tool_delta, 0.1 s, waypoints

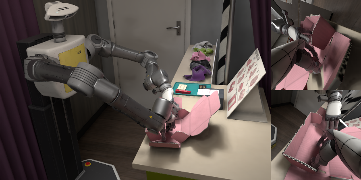R 97 724 1050, 0 100 1, 35 -1 94, 29, tips 15 19 122, 16 82 123, 7 47 80, -11 43 71. L 181 699 1182, 63 75 -22, 33 0 94, 0, tips 17 -38 124, 23 -55 121, 7 -49 65, -11 -46 60. Base. Camera 1581, -3 41 91, 100 7 0

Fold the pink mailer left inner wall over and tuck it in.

R498499509499501499507t499495503i499502501m500500501r499500500 L506502509500502501500t503480493i498509495m500502503r500501500 B500500500
